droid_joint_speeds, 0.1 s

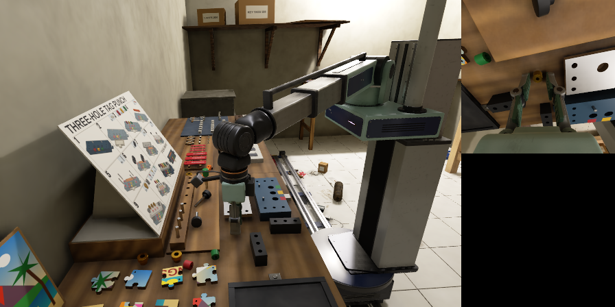R joints -43 84 151 170 0 -84 53, 620 527 27, 0 0 -100, -17 -98 0, 29. Torso joints 687. Base. Camera 648 1079 443, -3 -93 -37, -100 5 -3

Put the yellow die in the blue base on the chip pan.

[0.00, 0.00, 0.000, 0.000, 0.00, 0.00, 0.00, 0.89, 0.000, 0.000, 0.000, 0.00]
